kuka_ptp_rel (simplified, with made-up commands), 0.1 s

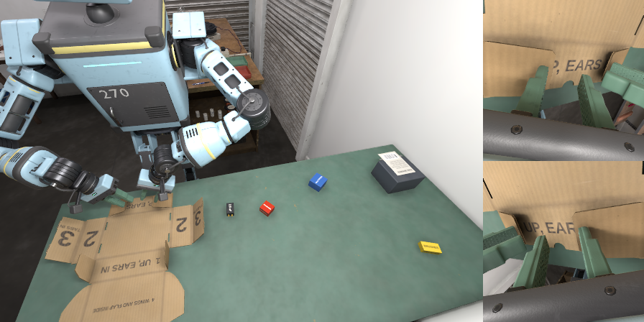R joints 64 38 -70 112 68 -66 64, 391 -56 44, -1 50 -87, 1 -87 -50, 35. L joints 93 34 -106 111 74 -42 80, 388 28 45, 1 -51 -86, 0 -86 51, 35. Torso joints 471. Base. Camera 867 304 701, -68 9 -73, 14 99 -1

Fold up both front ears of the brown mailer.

R: PTP_REL {A1 1.52, A2 0.75, A3 0.21, A4 1.38, A5 0.57, A6 -2.53, A7 1.14}
L: PTP_REL {A1 2.37, A2 0.63, A3 -0.59, A4 1.52, A5 0.94, A6 -1.91, A7 0.80}
